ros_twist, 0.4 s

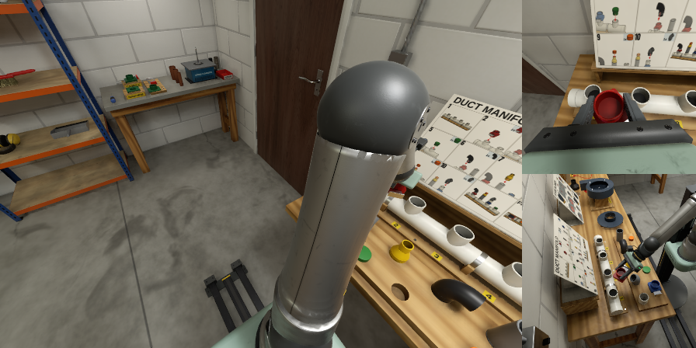R 184 -538 170, 13 -74 -66, -98 -17 0, 51. Base. Camera 2 106 646, 62 -39 -68, -54 -84 0

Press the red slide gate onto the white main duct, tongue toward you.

twist: {linear: {x: 0.040, y: -0.040, z: -0.002}, angular: {x: 0.00, y: 0.00, z: -0.48}}
gripper: {position: 0.041}
cmd_vel: {linear: {x: 0.000, y: 0.000}, angular: {z: 0.000}}
